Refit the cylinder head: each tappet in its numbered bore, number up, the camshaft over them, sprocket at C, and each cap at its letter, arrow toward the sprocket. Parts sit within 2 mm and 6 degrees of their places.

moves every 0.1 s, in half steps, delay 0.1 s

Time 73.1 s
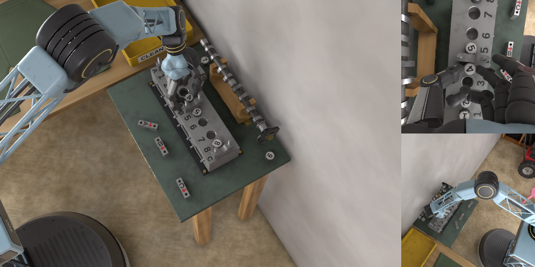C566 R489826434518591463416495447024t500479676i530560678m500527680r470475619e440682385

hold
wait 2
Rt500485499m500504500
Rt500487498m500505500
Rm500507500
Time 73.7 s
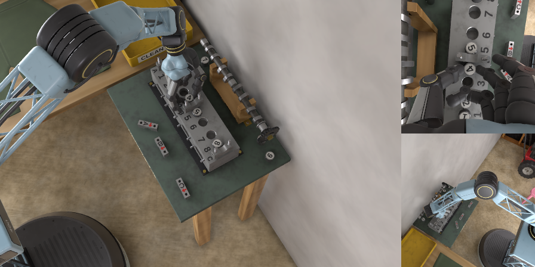C566 R489827434518591463416495447025t500478676i530560678m500527680r470475619e440682385

Rt500489499m500504499
Rt500496501m500500499
Rt500500501m500498498
Rt500503502
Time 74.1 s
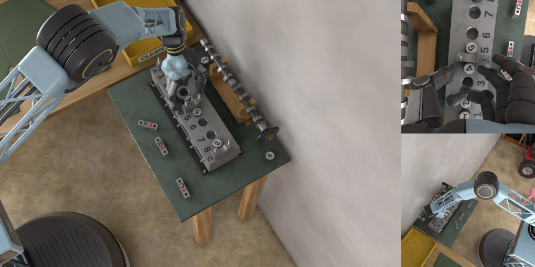C566 R489827434518591463416495447044t500464674i530560678m500531679r470475619e440682385

hold
hold
hold
hold
R501472498
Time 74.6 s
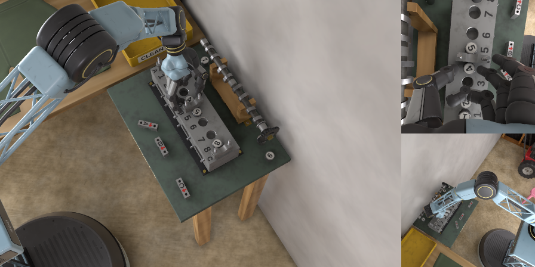C566 R489827434518591463416495447040t500467676i530560678m500530678r470475619e440682385

R501442498
R504416493497494495500
R509416484494486492500
R515436477489480486500
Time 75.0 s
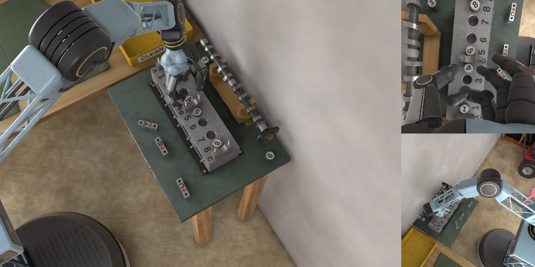C566 R489817433520591463416496445039t500467676i530560678m500530678r470475619e438675383

R521464471487476481500
R524486470485472479500
R524496470485470479500e462480522
R522502467487470480500
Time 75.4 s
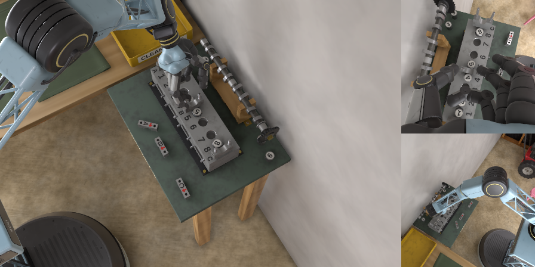C566 R494807427539583460429500430039t500467676i530560678m500530678r470475619e430665384

R522504469487470480500
R524504468487470480500
R525506466487470480500
R524506463489470480500
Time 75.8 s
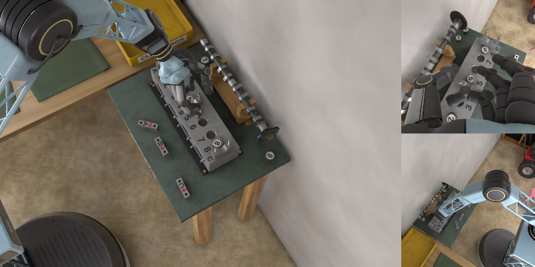C566 R500808420559572464446502416039t500467676i530560678m500530678r470475619e424663388

R526506462491468483500
R527506460492466485500
R529506459493466488500
R529506459495464488500
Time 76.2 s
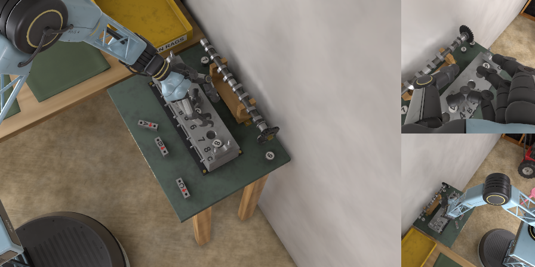C566 R506809412574563475467502406039t500467676i530560678m500530678r470475619e421662389

R532506457497464491500
R532506455497464495500
R535504454499464498500e548492443
R532504455501464498500e557492427
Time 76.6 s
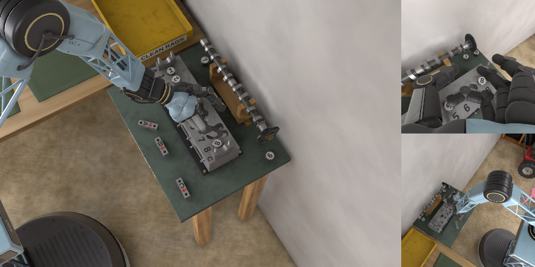C566 R513810404581558494493500400039t500467676i530560678m500530678r470475619e427660382

R534506456500464500500e559494422
R535506454499462502500e559494415
R537504455501462502500e560494405
R537504453501462502500e558496396
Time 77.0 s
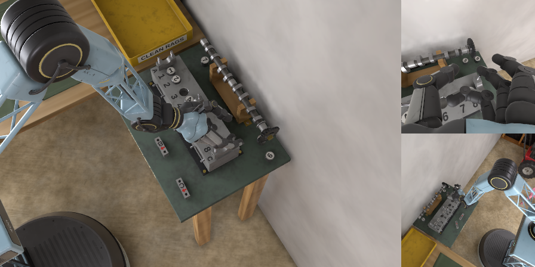C566 R520811395580558515519500402039t500467676i530560678m500530678r470475619e438659366

R537504453501460504500e556500389
R537504455501460504500
R538502457500462506500
R538502457500464506500
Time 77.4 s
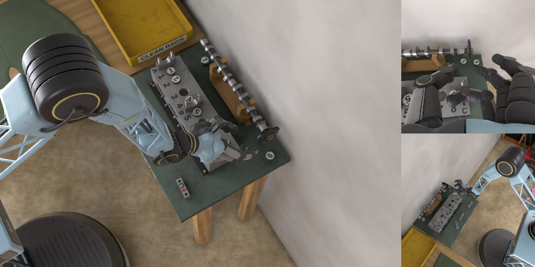C566 R527812387571560536544500410039t500467676i530560678m500530678r470475619e449659344

R535502460500466506500
R532504462500468506500
R532502464500470506500
R532502464500470506500
